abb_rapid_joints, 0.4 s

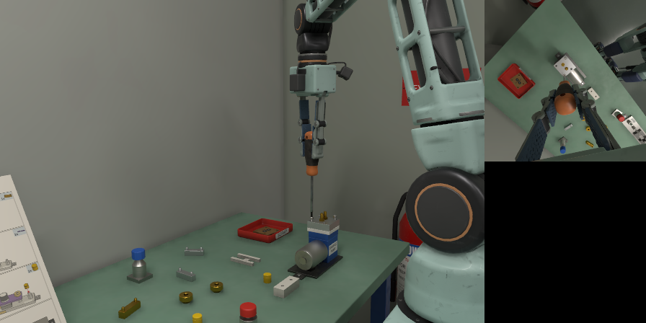R joints 15 11 -26 93 5 76 74, 387 -266 272, 1 0 -100, -91 42 -1, 30. Torso joints 376. Base. Camera -69 605 402, 59 -79 -16, -80 -60 -2
MoveAbsJ [14.5,10.9,-25.8,93.4,4.9,76.4,73.9], vmax, fine, tool0;
g_MoveTo 30.4;
Set_torso [375.7];
Set_base [0.0,0.0,0.0];

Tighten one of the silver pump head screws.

MoveAbsJ [9.3,12.4,-31.9,92.8,6.6,76.6,127.8], vmax, fine, tool0;
g_MoveTo 21.1;
Set_base [0.0,-0.2,0.0];
